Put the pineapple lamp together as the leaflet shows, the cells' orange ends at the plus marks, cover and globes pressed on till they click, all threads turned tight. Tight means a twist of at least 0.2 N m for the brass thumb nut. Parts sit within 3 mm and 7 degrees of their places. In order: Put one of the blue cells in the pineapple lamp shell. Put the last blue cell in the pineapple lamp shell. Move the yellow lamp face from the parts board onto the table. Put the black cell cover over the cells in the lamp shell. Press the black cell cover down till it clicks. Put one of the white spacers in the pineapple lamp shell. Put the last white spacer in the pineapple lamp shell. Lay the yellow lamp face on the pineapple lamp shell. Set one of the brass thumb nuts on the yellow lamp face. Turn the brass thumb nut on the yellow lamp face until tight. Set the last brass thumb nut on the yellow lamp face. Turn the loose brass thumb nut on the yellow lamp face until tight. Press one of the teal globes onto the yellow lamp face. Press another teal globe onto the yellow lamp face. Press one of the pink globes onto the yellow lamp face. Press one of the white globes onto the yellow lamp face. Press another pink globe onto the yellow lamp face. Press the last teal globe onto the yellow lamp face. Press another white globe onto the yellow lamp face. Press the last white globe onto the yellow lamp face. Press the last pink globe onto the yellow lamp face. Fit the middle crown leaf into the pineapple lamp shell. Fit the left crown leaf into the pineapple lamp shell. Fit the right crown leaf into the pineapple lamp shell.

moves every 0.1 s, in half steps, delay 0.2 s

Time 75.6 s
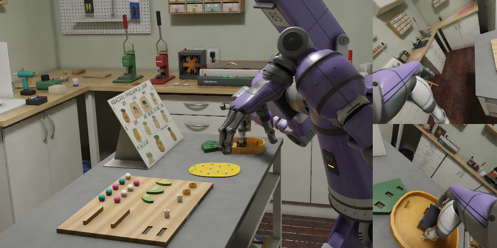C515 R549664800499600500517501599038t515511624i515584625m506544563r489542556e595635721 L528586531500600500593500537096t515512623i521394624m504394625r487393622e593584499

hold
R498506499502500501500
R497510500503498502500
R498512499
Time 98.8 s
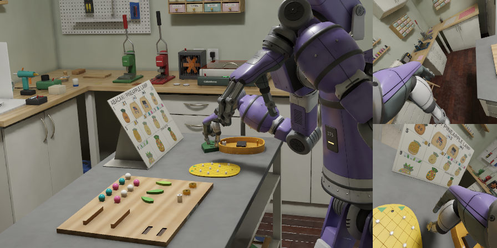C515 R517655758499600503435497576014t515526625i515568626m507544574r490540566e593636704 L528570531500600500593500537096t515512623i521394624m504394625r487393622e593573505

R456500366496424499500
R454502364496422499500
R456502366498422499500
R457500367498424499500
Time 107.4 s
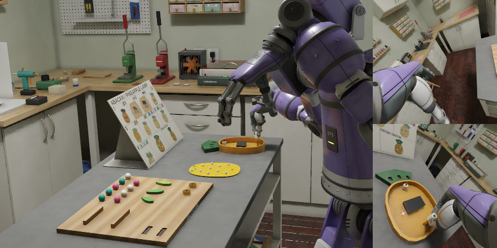C515 R565658797500600500465500594002t516535624i516560625m507544563r490543556e611625712 L528570531500600500593500537096t515512623i521394624m504394625r487393622e593573505

R502506497503500500500
R504508495
R501510498503500500500
R500512500
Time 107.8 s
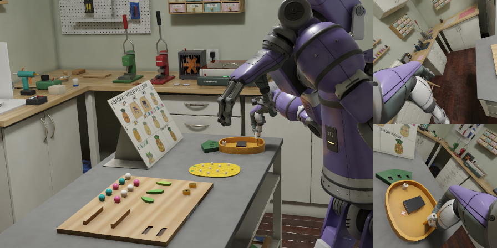C515 R565658797500600501465499594002t517535624i516560625m507545563r490543556e612625712 L528570531500600500593500537096t515512623i521394624m504394625r487393622e593573505

R500512500
R501508498
R500504500
hold
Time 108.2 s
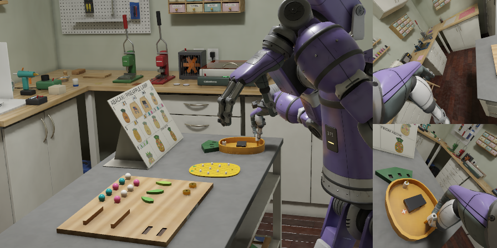C515 R565660797500600502465498594002t517535624i516560625m507545563r490543556e612626711 L528570531500600500593500537096t515512623i521394624m504394625r487393622e593573505

hold
hold
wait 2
R501498498
hold
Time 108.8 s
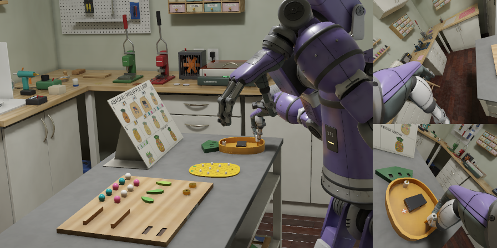C515 R565661797500600502465498594002t517535624i516560625m507545563r490543556e612626710 L528570531500600500593500537096t515512623i521394624m504394625r487393622e593573505

hold
hold
R500510500
R500518500
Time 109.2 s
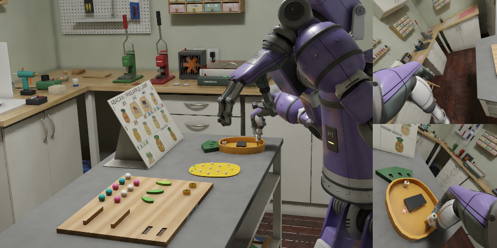C515 R566661797500600502465498594002t517535624i516560625m507545563r490543556e612626710 L528570531500600500593500537096t515512623i521394624m504394625r487393622e593573505

R500526500
R500524500
R500524500
R498522499501500498500
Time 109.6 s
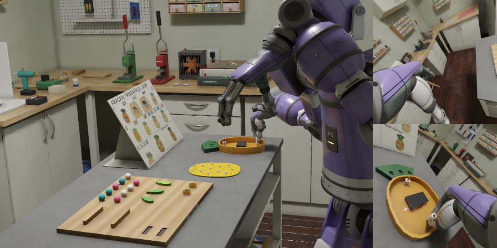C515 R566664797500600502465498594002t517535624i516560625m507545563r490543556e611627710 L528570531500600500593500537096t515512623i521394624m504394625r487393622e593573505

R498514499
hold
hold
hold
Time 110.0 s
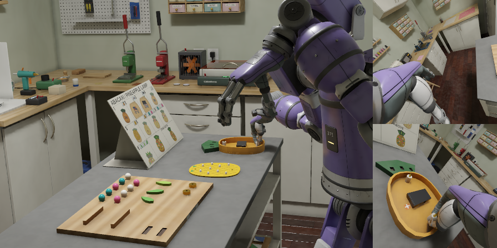C515 R565668797501600502465498594002t517535624i516560625m507545563r490543556e610628709 L528570531500600500593500537096t515512623i521394624m504394625r487393622e593573505

Rt500506498i500494498
Rt500499500i500499500
Ri500501500
Rt500499500i500501500
Rt500498500i500502500
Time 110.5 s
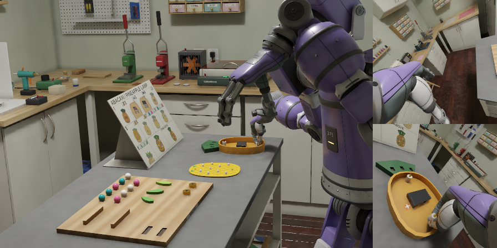C515 R565668797501600502465498594004t516534624i516561626m507545563r490543556e610628709 L528570531500600500593500537096t515512623i521394624m504394625r487393622e593573505

Rt500497500i500502500
Rt500493500i500506500m500498503r500498504
Ri499504500m500497505r500499505
Rt499496500i499503500m499498507r500499505
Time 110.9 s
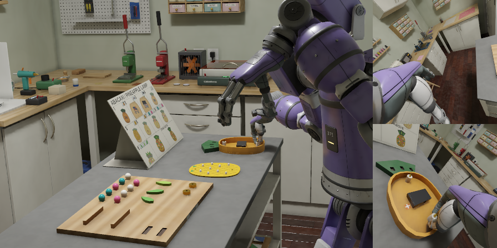C515 R565668797501600502465498594008t516531624i516564626m507545563r490543556e610628709 L528570531500600500593500537096t515512623i521394624m504394625r487393622e593573505

Rm499500506r500499505
Rm500501504r500499505
Rm500501504r500499504
R500498500m500500502
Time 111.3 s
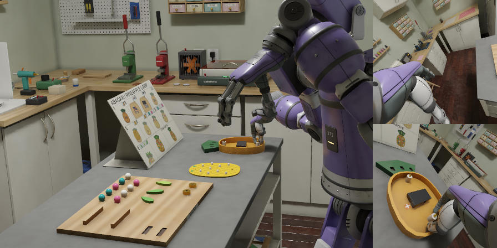C515 R565668797501600502465498594014t515526624i515568626m506542571r490541563e610628709 L528570531500600500593500537096t515512623i521394624m504394625r487393622e593573505

R500494500m500501502
R500484500
R500470500
R500460500
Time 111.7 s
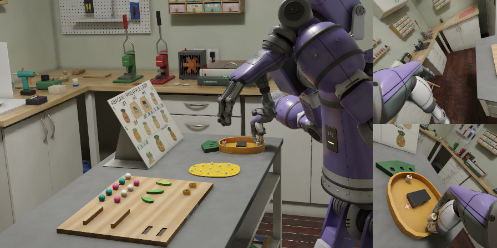C515 R566667797501600502465498594014t515526624i515568626m506543574r490540566e611628709 L528570531500600500593500537096t515512623i521394624m504394625r487393622e593573505

R500458500
R502466501
R500482500
hold
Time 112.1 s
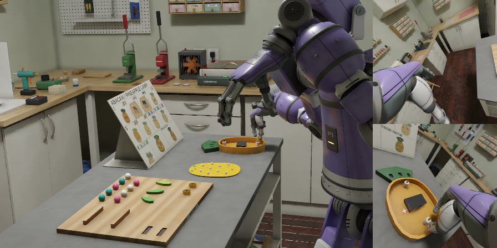C515 R566659797501600503465498594015t515526624i515568626m507543574r490540566e612626710 L528570531500600500593500537096t515512623i521394624m504394625r487393622e593573505

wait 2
Rt500499500i500502500
Rt499491502i499511502
Rt499478502i499524501
Rt500469499i500531498
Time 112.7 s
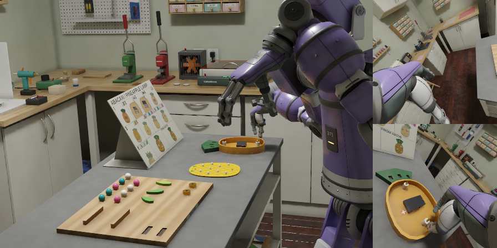C515 R566658797501600502465498594016t515525625i515570626m507544574r490540566e612626711 L528570531500600500593500537096t515512623i521394624m504394625r487393622e593573505

Rt501472497i501525496
Ri501513497
hold
hold
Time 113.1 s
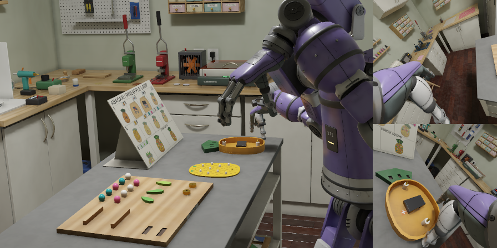C515 R565658797501600502465498594067t515492624i515604624m506544574r490540566e612626711 L528570531500600500593500537096t515512623i521394624m504394625r487393622e593573505

hold
R486500489498496499500t500509501i500495501
R469500475497492500500t500515501i500489501
R442502457496486499500t500514499i500488501
R423502442494482498500t500511493i500488494
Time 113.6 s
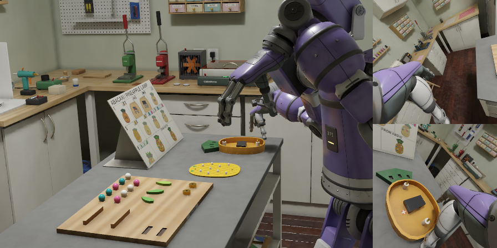C515 R565658796501600502464499593068t515490624i515604624m506544574r490540566e612626711 L528570531500600500593500537096t515512623i521394624m504394625r487393622e593573505

R409502431492478497500t500512486i500487487
R403502426490476497500t501510487i501489487
R400502424491476495500t499503500i500496499m500500499r500500499
R400502424491476495500t500501497i500500498m499500500r500500501
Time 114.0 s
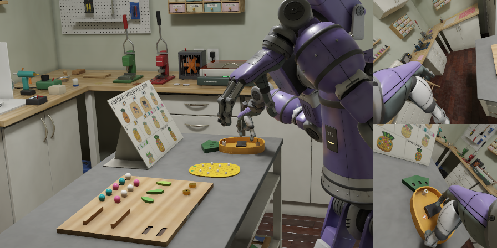C515 R550658785503600499453502588039t516510617i515584619m506544574r490540566e609628710 L528570531500600500593500537096t515512623i521394624m504394625r487393622e593573505

R401504422492476497500t499501496i500500496r500500501
R403504423492476497500t500502493i500500494m500500501
R406506429492478497500i500498496
R412512433492480497500
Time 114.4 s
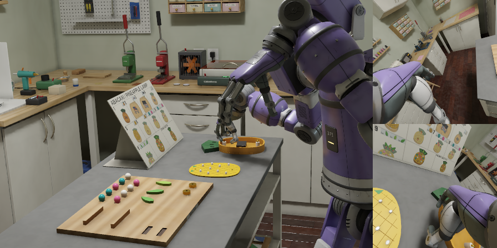C515 R529659769506600494439509579032t516515610i516580612m506544574r490540566e600630712 L528570531500600500593500537096t515512623i521394624m504394625r487393622e593573505

R422524441494482495500
R432534447495484496500
R454538464497488498500
R476536481
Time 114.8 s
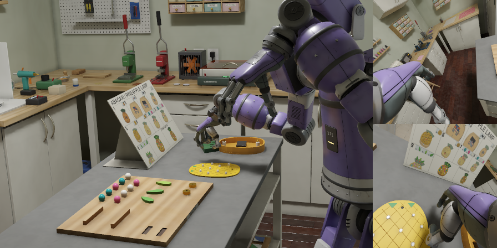C515 R511662755511599490429515569030t515516607i516578608m506544575r490540567e589631713 L528570531500600500593500537096t515512623i521394624m504394625r487393622e593573505

R492524494499498502500
hold
hold
hold
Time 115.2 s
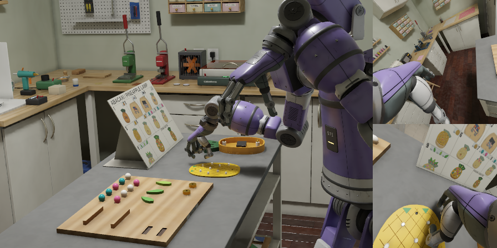C515 R505669750513599489425517564030t515516607i516578608m506544575r490540567e585632712 L528570531500600500593500537096t515512623i521394624m504394625r487393622e593573505

R499514502
R499528502500502500500
R499534502
R500530500
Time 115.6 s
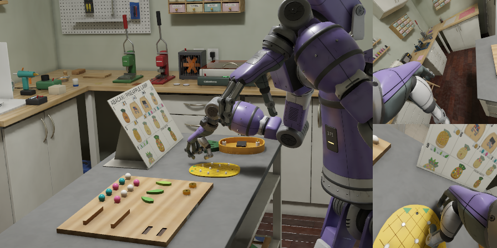C515 R505670750512599489425516564030t515516607i516578608m506544575r490540567e585632712 L528570531500600500593500537096t515512623i521394624m504394625r487393622e593573505

R502520501
hold
Ri500501500
hold
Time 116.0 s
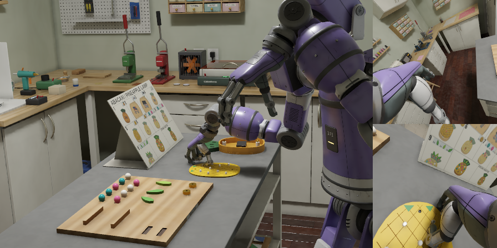C515 R505675750512599489426516565029t515516607i516578607m506544575r490540567e585633710 L528570531500600500593500537096t515512623i521394624m504394625r487393622e593573505

Rt501502499i500497500
Rt501505500i500495501
Rt501505500
Rt501504500i501495500
Ri501495500
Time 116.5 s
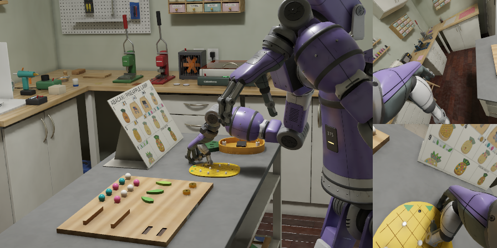C515 R505676750512599489426516565025t516519607i516574608m506544575r490540567e585633710 L528570531500600500593500537096t515512623i521394624m504394625r487393622e593573505

Rt500497500i501495500
Rt499500499i500498499m500500499r500500499
Rt499503499i500498499m500500498r500500498
Rt500506499i500497499m500500497r500500497
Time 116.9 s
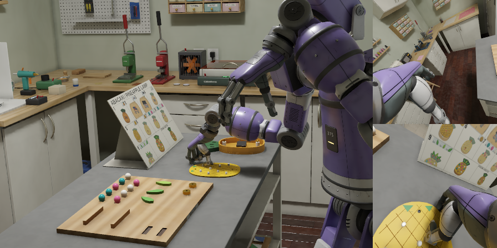C515 R505676750512599489426516565022t517519607i517570608m506544575r490540567e585633710 L528570531500600500593500537096t515512623i521394624m504394625r487393622e593573505

Rm500500497r500500497
Ri501495499m500500497
Rt501505498i501494498r500501498
Rt501506498i501493498m500500498r500501498
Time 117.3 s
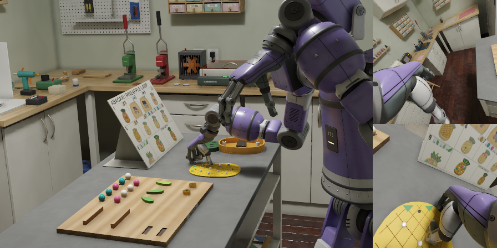C515 R505675750512599489426516565021t516521607i517571608m506544571r490540563e585633710 L528570531500600500593500537096t515512623i521394624m504394625r487393622e593573505

hold
Rt501507498i501492497m500500498r500500498
hold
Rt501509498i502491497m500500498r500501498
hold
Rt501510497i502489496m500501498r500501498
R498502499
R498498499t501511496i502488495m500501498
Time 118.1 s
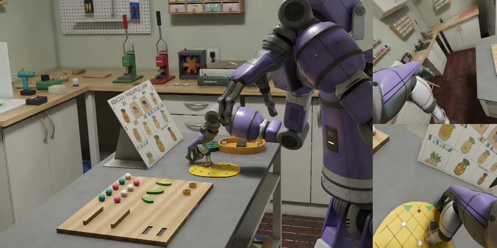C515 R505675750512599489426516565021t517521607i517570608m506544566r490542558e585633710 L528570531500600500593500537096t515512623i521394624m504394625r487393622e593573505

R498482499
R500460503t501512496i502487495m500500498r500500499
R506434515
R515422530
R530430559498500499500
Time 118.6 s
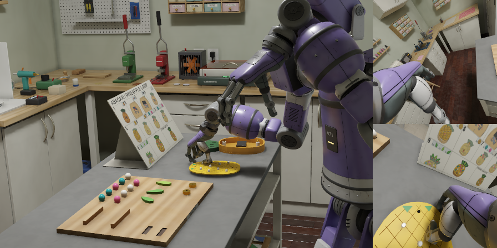C515 R505672750512599489426516565021t517521607i517570608m506545564r490543557e585633711 L528570531500600500593500537096t515512623i521394624m504394625r487393622e593573505

R543452587
R551474606
R555486612500500497500i502488495r499501499
R558494617
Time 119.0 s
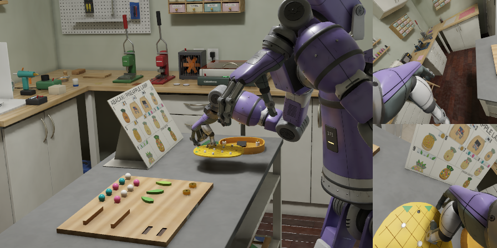C515 R511659761512599489426517565021t516521607i517570608m506545563r490542557e586628718 L528570531500600500593500537096t515512623i521394624m504394625r487393622e593573505

R556498616
R558500617498500499500
R556504610
R552508602
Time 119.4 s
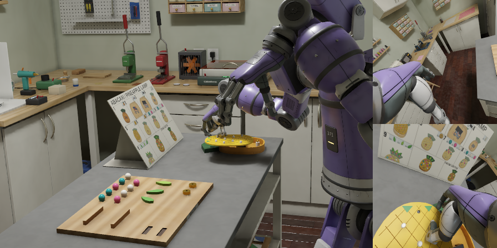C515 R522657785513598488426518565021t516521607i517570608m506545563r489543556e587619726 L528570531500600500593500537096t515512623i521394624m504394625r487393622e593573505

R547512593501500498500
R534518570
R521522545
R511516521502500497500
